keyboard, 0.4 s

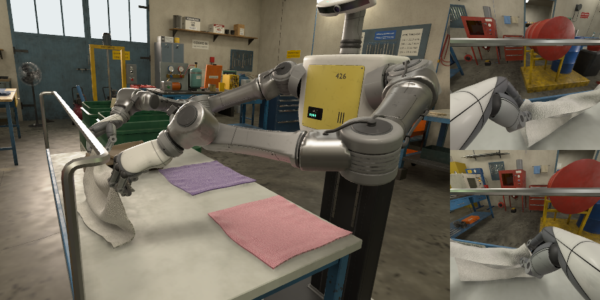R -355 273 866, 27 82 -51, -88 0 -47, 0, tips 20 56 129, 25 66 137, 6 58 135, -11 53 131. L -223 272 662, -35 82 45, 79 0 61, 0, tips 18 -48 132, 18 -60 134, 6 -61 135, -11 -56 132. Base. Camera 1236, 1 26 96, 100 -4 0

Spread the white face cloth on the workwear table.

R> d19 f15 w12 i4 l6 L> d19 f15 w12 i3 l6
